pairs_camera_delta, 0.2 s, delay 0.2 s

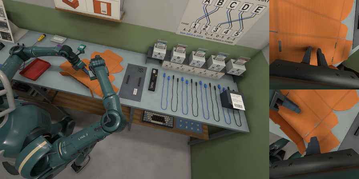R -231 -66 810, -22 29 93, 91 -29 31, 0. L -350 -123 927, 39 56 73, 71 33 -63, 19. Base. Camera 779, 8 -51 -86

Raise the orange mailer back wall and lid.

R: position x=+41 y=-3 z=+22 rotation rx=-12.3 ry=+11.6 rz=+21.8 grip=+1 | L: position x=-2 y=+8 z=+8 rotation rx=-0.8 ry=-0.7 rz=+0.5 grip=+1 | base forward=+0 left=+0 turn_left=+0.0
